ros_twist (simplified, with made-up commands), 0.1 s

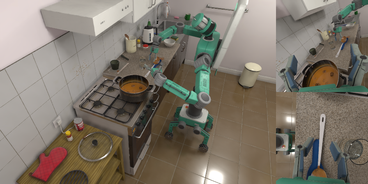R 546 95 336, 8 41 -91, 99 -14 2, 44. L 373 516 555, 59 -81 -7, -80 -56 -21, 116. Base. Camera -92 1776 1417, 33 -69 -65, -91 -43 -1

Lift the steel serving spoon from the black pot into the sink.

right_twist: {linear: {x: 0.028, y: 0.049, z: -0.179}, angular: {x: -0.66, y: 0.14, z: 0.24}}
right_gripper: {position: 0.044}
left_twist: {linear: {x: 0.000, y: 0.000, z: 0.000}, angular: {x: 0.00, y: 0.00, z: 0.00}}
left_gripper: {position: 0.116}
cmd_vel: {linear: {x: 0.000, y: 0.000}, angular: {z: 0.00}}
